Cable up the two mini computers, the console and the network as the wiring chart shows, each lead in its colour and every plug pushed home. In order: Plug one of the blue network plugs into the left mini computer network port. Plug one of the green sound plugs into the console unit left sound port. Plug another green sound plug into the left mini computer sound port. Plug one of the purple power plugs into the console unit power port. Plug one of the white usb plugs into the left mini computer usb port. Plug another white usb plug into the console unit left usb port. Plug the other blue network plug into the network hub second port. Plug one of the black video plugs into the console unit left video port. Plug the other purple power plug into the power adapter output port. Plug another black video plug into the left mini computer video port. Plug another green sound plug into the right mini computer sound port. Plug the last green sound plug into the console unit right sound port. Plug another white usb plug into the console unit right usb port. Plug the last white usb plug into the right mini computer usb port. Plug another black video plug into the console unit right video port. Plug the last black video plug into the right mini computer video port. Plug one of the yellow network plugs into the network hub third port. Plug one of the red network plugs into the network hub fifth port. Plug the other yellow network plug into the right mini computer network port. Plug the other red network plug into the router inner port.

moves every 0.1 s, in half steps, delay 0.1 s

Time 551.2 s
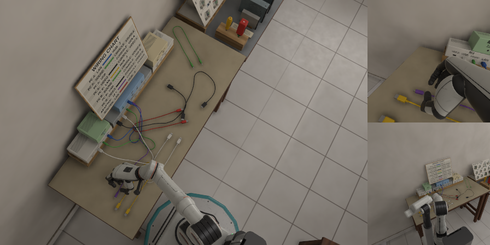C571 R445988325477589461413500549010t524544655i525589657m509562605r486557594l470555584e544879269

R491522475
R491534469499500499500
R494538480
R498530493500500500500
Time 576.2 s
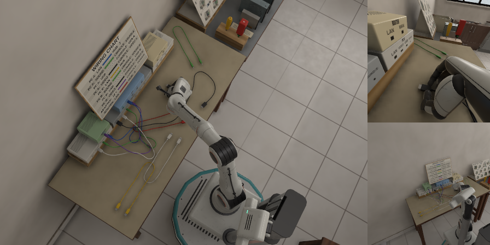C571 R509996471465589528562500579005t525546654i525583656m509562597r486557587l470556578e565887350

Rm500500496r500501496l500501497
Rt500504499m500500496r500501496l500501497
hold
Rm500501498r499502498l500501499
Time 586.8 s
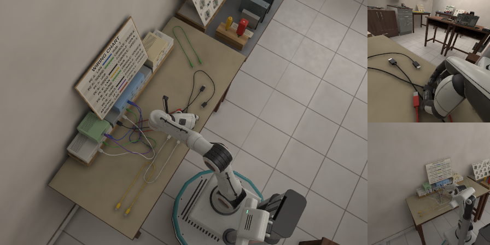C571 R532996430508589545599500483005t525547654i525583657m509562590r486559580l469559573e559887343

R510450512t501506498i501494497m500501499r500502499l500500499
R510454515t501507498
R507472510t501508497i502492496
Rt501510496i502491495
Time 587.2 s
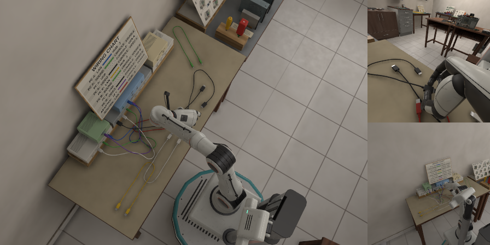C571 R534987432508589544599500483005t525547654i525583656m509564589r486561579l469559572e562885341

Rt501511496i502489495
Rt501507498i501493497
R501496501t501506498i501494497
R510480512500502500500
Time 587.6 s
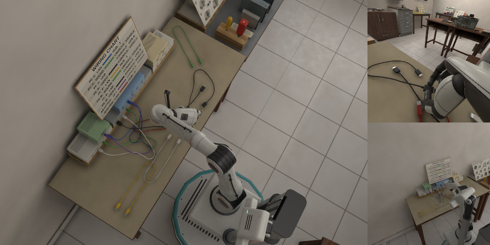C571 R534986433508589544599500483005t525547654i526583656m509564589r486561579l468559572e563885341

R521460525
R531440540500504500500
R538428553500506500500
R544428561500508500500t501508497i501492496
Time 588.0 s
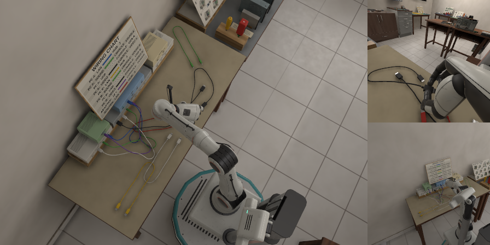C571 R538978438508589544598500482005t525547654i526583656m509564589r486561579l468559572e565884342

R549432565501508499500t501509496i502491495
R555444573501510499500t501511496i502490495
R558460579503510500500t501512495i502488494
R561470584504510498500t501513494i502487493
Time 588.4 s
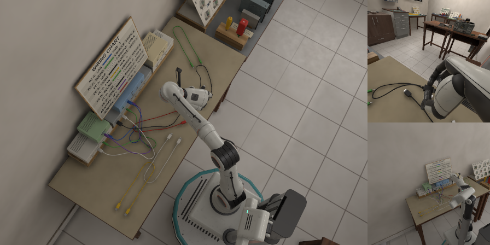C571 R548963453511590543597500476005t525547654i526583656m509564589r486561579l468559572e566886347

R561474584503510497500t501514494i502486493
R561484587501512499500
R559496589503512500500t502514494
R555522585503510500500
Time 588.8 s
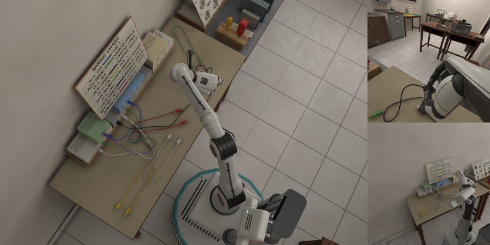C571 R561958471515590542595499467005t524547654i525583656m509564589r486561579l468559572e566891359

R546546579504506498500
R538566574504506498500
R532574565504506498500
R527584561503504500500
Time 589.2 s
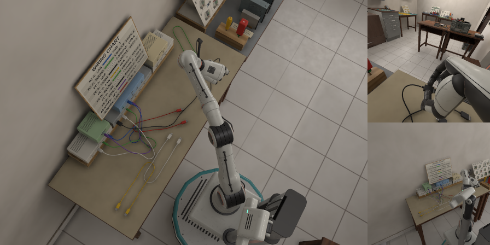C571 R572967489518590541592499461005t525547654i525583656m509564589r486561579l468559572e565903375

R520586552503502500500
R501590525503502500500
R483588501
R475564477
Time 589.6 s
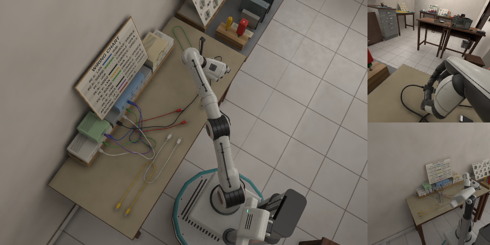C571 R576986500520590540591499458005t525547654i525583656m509564589r486561579l468559572e564916387

R478534465
R485510475
R494502489
hold
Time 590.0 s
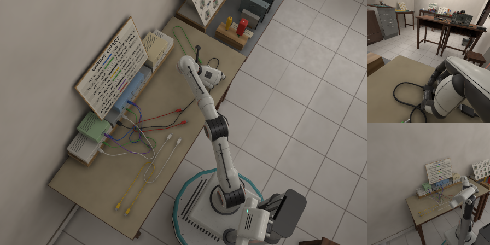C571 R572996495520589542591500458005t525547654i525583656m509564589r486561579l468559572e562914385

Rt501510496i502490495
Rt500505498i501494497r500501499l501501500
hold
hold
R500496497t501506498r499500500
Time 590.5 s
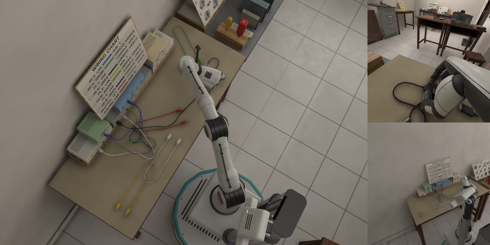C571 R571996495519589541591500458006t525547654i525583656m509564589r486562579l469560572e562914385

hold
hold
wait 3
R521490498
R541484500
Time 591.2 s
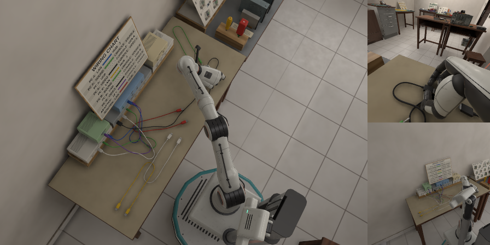C571 R571996495519589541591500458006t525547654i525583656m509564589r485562579l469560572e562914385

R550494500i501493497l500499500
R541508500i501494497
R525508499
Ri501493497
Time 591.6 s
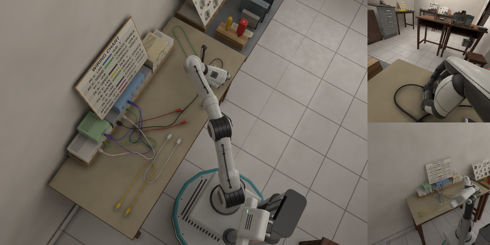C571 R580995496519589541591500458006t525547654i525583656m509564589r485562579l468559572e566912384

Ri501494497
hold
Rt501505499i501495498
Rt500502499i500498499
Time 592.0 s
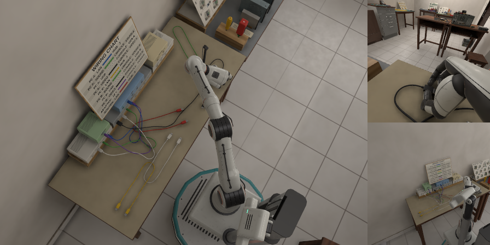C571 R581996496519589541591500458006t525547654i525583656m509564589r485562579l468559572e567911384

Rt500499500i500501500
Rt500499500i500501500
Rt500498500i500502500
Rt500498500i500502500
Rt500494500i499507500m500499503r500499502l500499502
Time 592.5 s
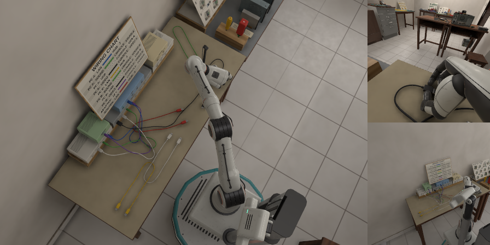C571 R581996496519589541591500458008t525545655i525585657m509564589r485562579l468559572e567911384

Rt500495500i499507500m500499508r500500505
Rt500498500m500499508r500499506l502498507
Rm500500509r500497509l501499504
Rm500499508r500497507l502498507
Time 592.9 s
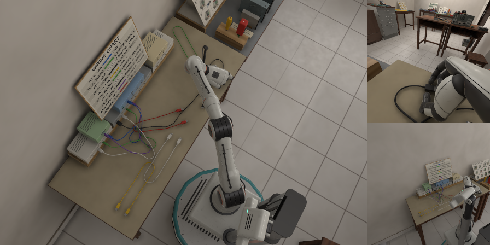C571 R581996496519589541591500458017t525540654i524592657m509563596r485561584l468557575e567911384

Rm500499507r500499503l501499506
Rm500500503r500500503l501499505
Rm500500502
hold
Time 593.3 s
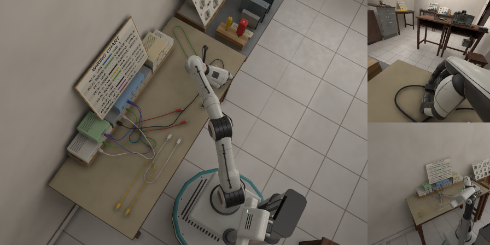C571 R581996496519589541591500458016t525541654i524593657m509562604r485558591l469556583e567911384

Rr500499502l501500501
hold
R498494496
R493472490
R481450479500502500500
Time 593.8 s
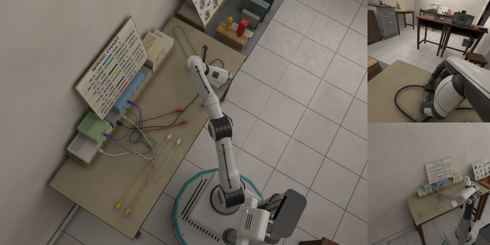C571 R581995495519589541591500458015t525541654i524593657m509562605r486557594l470555585e567911384

R459450456500504500500
R437468436500506500500
R427480423500508500500
R425488422500510500500
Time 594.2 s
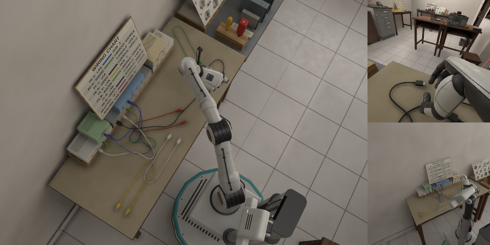C571 R571986485520589541589500455015t525541654i524593657m509562605r486557594l470555585e564905378

R427500423499510499500
R428508427497508500500
R441510440499506501500
R456508453499506501500
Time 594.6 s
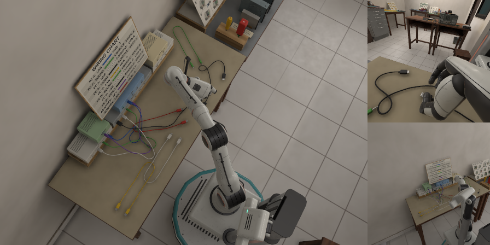C571 R555986469523589540587500450015t525541654i524593657m509562605r486557594l470555585e559901371

R478504474
hold
hold
hold
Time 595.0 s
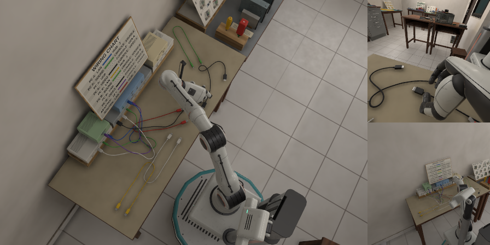C571 R551987465524589539586500448015t525541654i524593657m509562605r486557594l470555585e556901368

R501500499
hold
hold
R501500499
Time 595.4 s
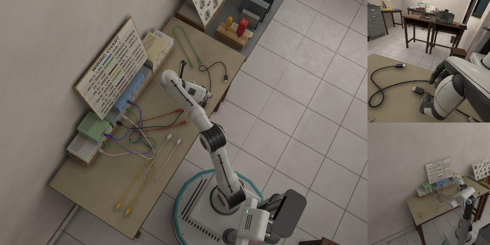C571 R551987465524589539586500448015t525541654i524593657m509562605r486557594l470555585e556901369

hold
hold
hold
R513512515500512500500
R522528529500522500500
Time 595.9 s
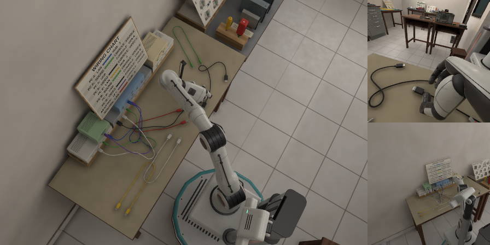C571 R551988465524589539586500448015t525541654i524593657m509562605r486557594l470555585e556901369

R519540526500516500500
R507538512500508500500
R501522501
hold
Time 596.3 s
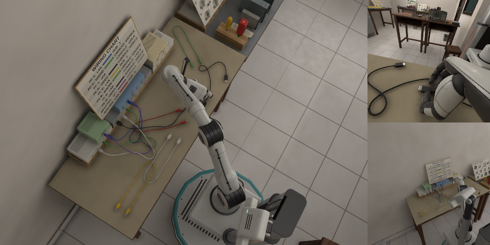C571 R554995469528589535579499438015t525541654i524593657m509562605r486557594l470555585e555909377

hold
hold
Rt499500500
hold
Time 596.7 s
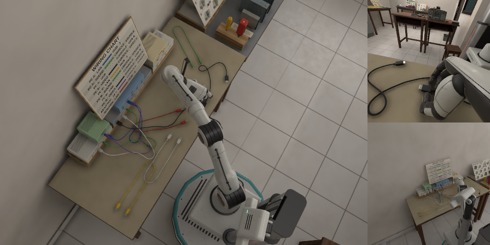C571 R554996470528589535579499438015t525541654i525592656m509562605r486557594l470555585e555909377

Rt500503500i500497500
R501500499t500505500i500495500
hold
Ri501495500
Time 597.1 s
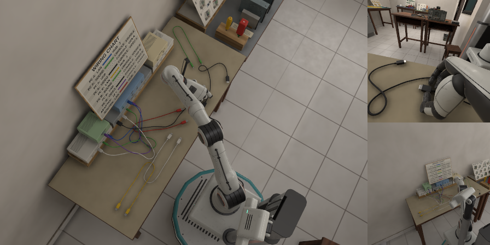C571 R554996470528589535579500438012t525543654i525590656m509562605r486557594l470555585e555909377

Ri501495500
Rt500502500
Rt499503500i500495500
Rt500500499i500499499
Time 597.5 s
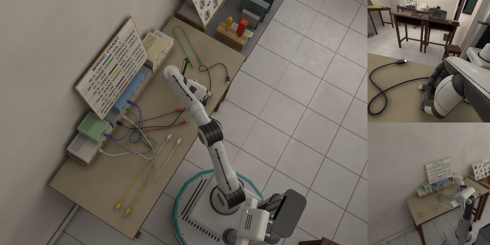C571 R554996470528589535579500438007t525545654i526585656m509562605r486557594l470555585e555909377

Rt500504498i501496497m500500497r500500497l500501497
Rt500506497i501494496m500499495r500500496l501500496
Rt500504499i500496499r500500496l501501496
Ri500497500m500500495r500500496l501501496
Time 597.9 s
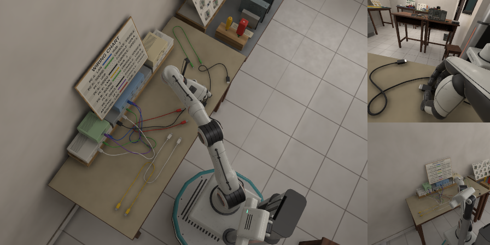C571 R554996470528589535579500438005t525546653i526583655m509562602r486557591l470556582e555909377

Rm500500495r500500496l501501496
R501500499m500500496r500501496
Rm500500496r500501496l500501497
Rm500500496r500501496l500501497
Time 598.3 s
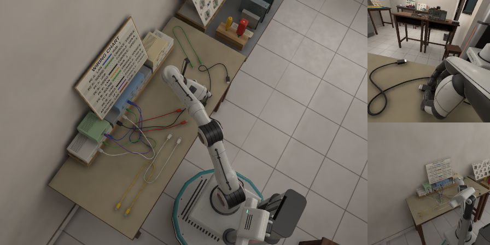C571 R554996470528589535579500438005t525546654i525583656m509561596r486557586l470557578e555909377

Rt500505499i501495498m500501496r500501496l500501497
Rt500506498m500501497l500501497
Ri501494497m500502498r500502498
Rt500508497i501492496m500502498l500501499
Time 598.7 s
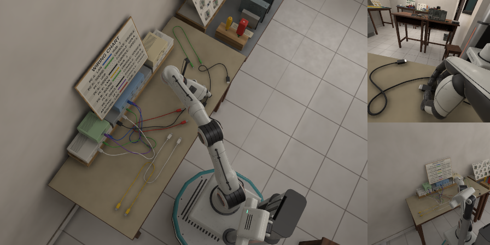C571 R554996470528589535579500439005t525546654i526583656m509562591r486558581l469558574e555909377

R498486493500498500500t501512495i502488494r499502499
R493466488500496500500t501514495i502487494
R476454470501488499500t501513495i502488494r499501499
R457454446501478499500t502514494i503486493
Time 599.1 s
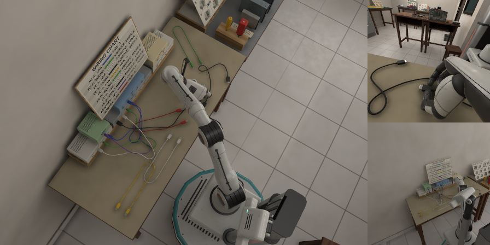C571 R553993469527589536580500440005t525547654i526583656m509564589r486560580l469559573e555907376

R444462428500472500500
R437466421499470499500
R437468421499470499500
R438468423499472499500
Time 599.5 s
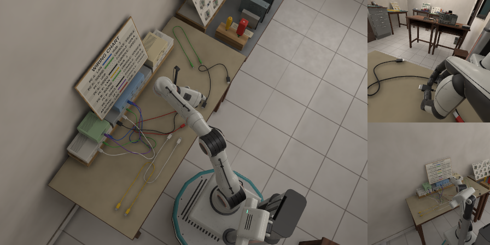C571 R542985455520589541590499457005t525547654i526583656m509564589r485561580l469559573e555896361

R440466424499472499500
R440464427499472499500
R440462427499470501500
R440460427499470501500
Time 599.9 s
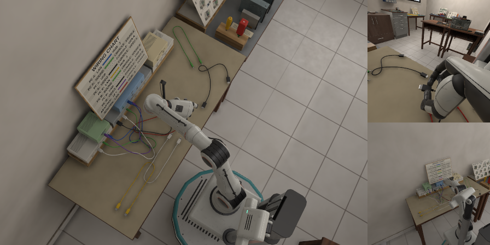C571 R527978439512589545598498478005t525547654i526583656m509564589r485561580l469559573e557888346

R442460427499472499500
R440462427499472499500
R440462427497470500500
R441462428497470500500
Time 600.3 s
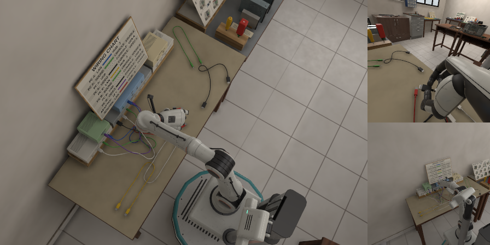C571 R513969423502589546600498501005t525547654i526583656m509564589r485561580l469559573e562884335

R441460431500470500500
R440460430500470500500
R441462428499470501500
R441464431499472501500
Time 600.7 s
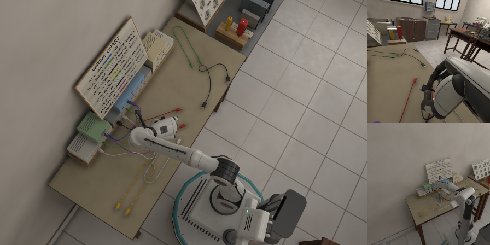C571 R499961407492589545597497524005t525547654i526583656m509564589r485561580l469559573e566881327

R438474431500472500500
R434486430500472500500
R431504433499474501500
R429520436499476501500
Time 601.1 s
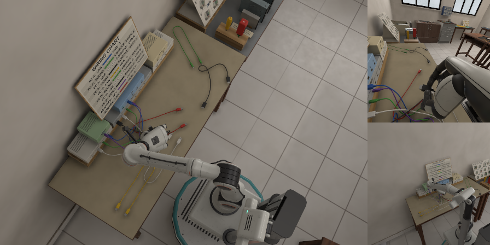C571 R485955391483589543590496544005t525547654i526583656m509564589r485561580l469559573e567881323

R427528437499478501500
R429532439499478501500
R429532439499478501500
R429532439499478501500
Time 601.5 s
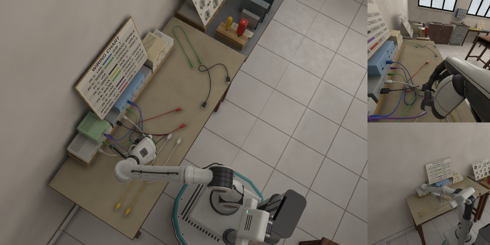C571 R468960377477589540581495558005t525547654i526583656m509564589r485561580l469559573e560883320

R429532439499478501500
R429532439499478501500
R427532440499478501500
R426534442499478501500
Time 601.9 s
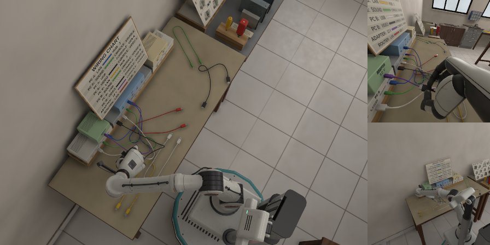C571 R452968363472589536571495570005t525547654i526583656m509564589r485561580l469559573e550886317

R424538456497482503500
R421542478499486504500
R429540502500490503500
R447532519
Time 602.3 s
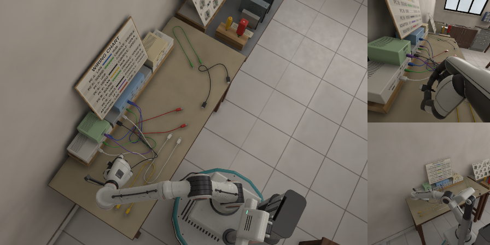C571 R435976353467589532562495579005t525547654i526583656m509564589r485561580l469559573e538893314

R471518519
R490506510497498503500
R500498506t502514495r500501499
Rt501509497i501490495m500500499l500500499
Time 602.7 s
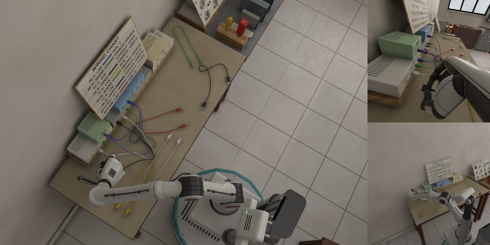C571 R427981355466589531560495580005t525547654i526583656m509564589r485561580l469559573e532897314

Rt501506498i500494497
hold
Rl501500500
R503496503
